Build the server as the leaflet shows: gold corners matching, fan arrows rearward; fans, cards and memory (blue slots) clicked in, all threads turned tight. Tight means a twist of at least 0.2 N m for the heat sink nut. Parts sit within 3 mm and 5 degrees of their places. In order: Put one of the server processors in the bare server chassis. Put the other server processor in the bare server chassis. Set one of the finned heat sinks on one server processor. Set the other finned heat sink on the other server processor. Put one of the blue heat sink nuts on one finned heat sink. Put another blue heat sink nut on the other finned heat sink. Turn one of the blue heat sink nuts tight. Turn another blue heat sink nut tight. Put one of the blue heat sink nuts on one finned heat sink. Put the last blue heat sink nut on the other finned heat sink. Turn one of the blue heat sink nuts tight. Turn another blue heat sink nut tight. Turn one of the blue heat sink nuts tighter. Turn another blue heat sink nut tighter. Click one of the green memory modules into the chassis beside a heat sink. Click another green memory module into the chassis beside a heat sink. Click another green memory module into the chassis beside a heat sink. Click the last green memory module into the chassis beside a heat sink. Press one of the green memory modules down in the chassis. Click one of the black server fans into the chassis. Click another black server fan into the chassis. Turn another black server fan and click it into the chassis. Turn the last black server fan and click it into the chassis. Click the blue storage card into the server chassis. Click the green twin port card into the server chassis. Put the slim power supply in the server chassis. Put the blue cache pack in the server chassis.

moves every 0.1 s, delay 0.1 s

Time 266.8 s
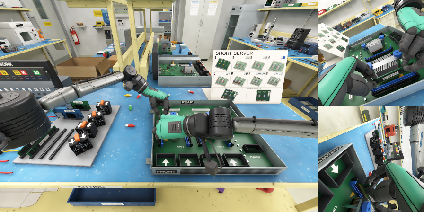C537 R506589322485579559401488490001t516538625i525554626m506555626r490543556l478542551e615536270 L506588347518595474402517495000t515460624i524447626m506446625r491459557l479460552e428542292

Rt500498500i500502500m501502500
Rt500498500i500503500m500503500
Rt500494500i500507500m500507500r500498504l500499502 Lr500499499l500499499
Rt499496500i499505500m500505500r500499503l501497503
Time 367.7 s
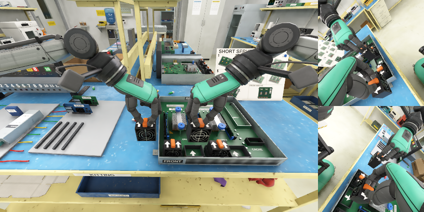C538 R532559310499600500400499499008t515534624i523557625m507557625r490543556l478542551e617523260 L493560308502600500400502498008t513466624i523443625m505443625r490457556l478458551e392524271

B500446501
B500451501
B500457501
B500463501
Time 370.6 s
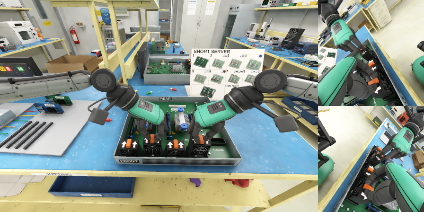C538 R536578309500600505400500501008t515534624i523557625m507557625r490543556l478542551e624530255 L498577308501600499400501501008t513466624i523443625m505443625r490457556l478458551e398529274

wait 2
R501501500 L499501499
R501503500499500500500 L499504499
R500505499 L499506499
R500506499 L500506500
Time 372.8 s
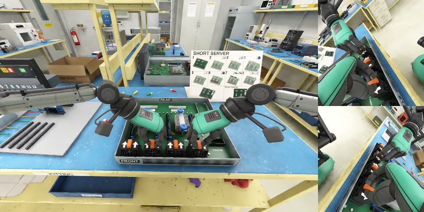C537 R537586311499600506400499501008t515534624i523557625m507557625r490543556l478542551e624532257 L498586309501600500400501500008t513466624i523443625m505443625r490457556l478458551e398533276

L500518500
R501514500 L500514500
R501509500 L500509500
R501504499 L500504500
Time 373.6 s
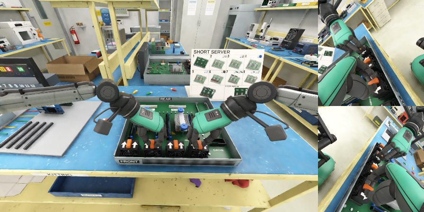C538 R537585309500600504400500501008t516534624i525557625m508557625r490543556l478542551e624531255 L497585307501600499400501501008t514466624i523443625m505443625r490457556l478458551e398533274

hold
Rt501520493i497489496m498489495 Lt503479492i499511496m501510495
Rt500507498i499496499m499496499 Lt501493498i500504499m500504499
Rt500499500i500501500m500501500 Lt500501500i500499500m499500500
Rt500499500i500501500 Lt500501500i499499500m499499500
Rt500498499i500502499m500502499 Lt500501499i499498499m500498499
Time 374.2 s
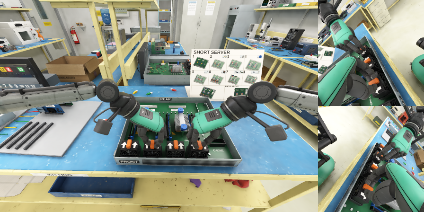C537 R537585309500600504400500501011t516533624i525559626m508558626r490543556l478542551e624531255 L497585308501600499400501501010t514467624i523442626m505442626r490457556l478458551e398533274

Ri500502499m500502499 Lt500501499i499498499m500498499
Rt500495500i500506500m500507500r500499501l500499501 Lt500505500i500494500m500495500r500501501l500501501
Rm499506500r500499502 Lt501504500m501495500r500500503l500500503
Rt499498501i499504500r500498506l501498505 Li501496500r500501504l500501503
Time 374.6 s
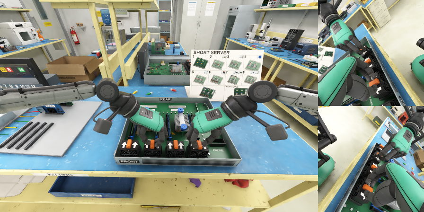C537 R537585309500600505400500501016t516531624i525562625m508562625r490543556l478541551e624531255 L497584308501600499400501501016t514470624i522439625m504439625r490457556l478458551e398533275

Rr500499504l501499504 Lt501500500r500503504l501503504
Rm499500500r500499507l501498504 Lm501499500r500502506l501502505
Rl500500504 Ll500500503
R500499500r500499504l500500504 L500498500r500500504l500499503
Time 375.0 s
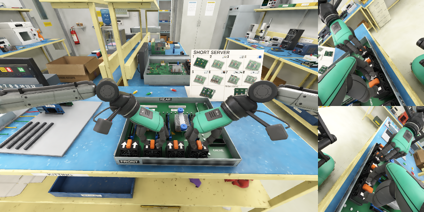C537 R537585309500600504400500501023t515528625i524566625m507566626r490541562l479539556e624531255 L497584308500600499400501501022t515472624i523435625m506435625r490460562l479461556e398533275

R500492500r500500502l500500502 L499490500l500500502
R502484501500501500500l501500501 L497481502500498500500e498491498
R513480504499508500500e505496489 L483480513500490500500r500500501e489490489
R526482509499516500500 L467486525500481500500e481494480
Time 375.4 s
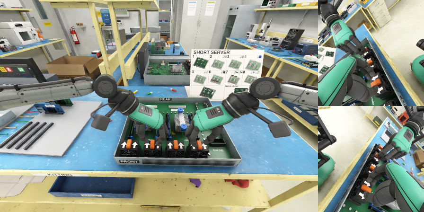C537 R537581309500600505400500501023t515528625i524566625m506566626r490540566l478539559e624531255 L497580308501600499400501500022t515472624i523435625m506435625r490460565l478461559e397531274

R539486515499524500500 L455491533500475500500e477497474
R546493517498528500500 L451497536500472500500e480499475
R548496518498530500500 L449498538500470501500
R546496518498528500500 L449498539500470501500
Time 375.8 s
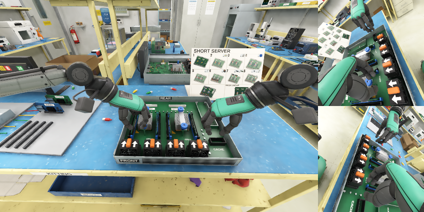C538 R552575315500600502405499531023t515528625i524566625m506566626r490540566l479539559e629531244 L481575320501600499405501468022t515472624i523435625m506435625r490460566l478461559e389529265

R539497515499524500500 L449500538500471501500
R529498511499518500500 L449499539501471501500
R516499506 L449499539501470501500
R505499502500503499500 L449499538501470501500e498497496
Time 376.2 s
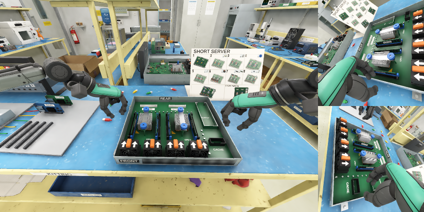C538 R568574321499600500421499562023t515528625i524566625m506566626r490540566l479539559e631534235 L459575336501600499427500431022t515472624i523435625m506435625r490460566l478461559e384529258

L449499538500470501500e500495499
L449498539500471501500e503495504
L450498538501471501500
L453499536501472502500
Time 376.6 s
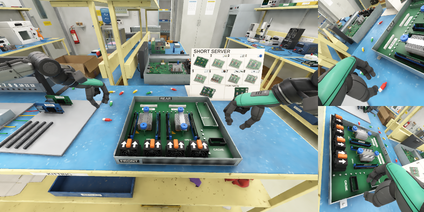C538 R569574321500600500423500564023t515528625i524566625m506566626r490540566l479539559e631534235 L438574352501600499463500407022t515472624i523435625m506435625r490460566l478461559e384528257

L461500530500476502500
L471499524500482501500
L484499513501490501500
L495499505
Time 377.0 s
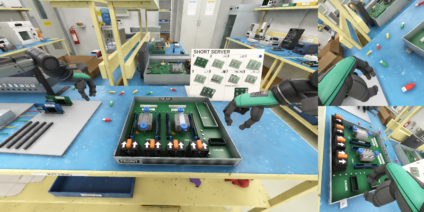C538 R569574321500600500423500564023t515528625i524566625m506566626r490540566l479539559e631534235 L421574364501600499496500400022t515472624i523435625m506435625r490460566l478461559e387528261

hold
hold
B500501500
B499506497
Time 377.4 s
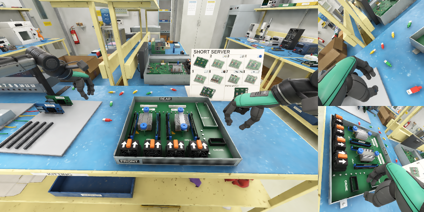C538 R569574321500600500423500564023t515528625i524566625m506566626r490540566l479539559e631534235 L420574366500600500499500400022t515472624i523435625m506435625r490460566l478461559e388528262

R500500500 B498511494
L498500499 B498512494
R498499499500500500500
hold
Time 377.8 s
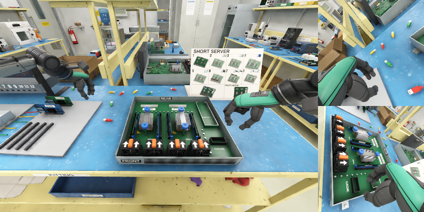C538 R569574321500600500423500564023t515528625i524566625m506566626r490540566l479539559e631534235 L420574366500600500499500400022t515472624i523435625m506435625r490460566l478461559e388528262

hold
hold
hold
hold
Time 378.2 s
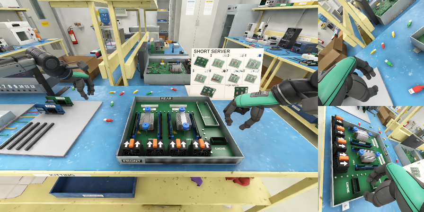C538 R569574321500600500423500564023t515528625i524566625m506566626r490540566l479539559e630534235 L420574366499600500499500400022t515472624i523435625m506435625r490460566l478461559e387528262

hold
hold
hold
L484501500t500497500i501502500m500504500
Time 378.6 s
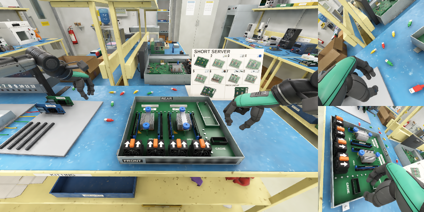C538 R569574321500600500423500564023t515528625i524566625m506566626r490540566l479539559e631534235 L420574366500600500499500400022t515472624i523435625m506435625r490460566l478461559e388528262

L465502500t500496500i501503500
L448503499
L440504499t501495499i499502500m500502499r500500499
L436504499t500500501i500501500m500501500r500499500
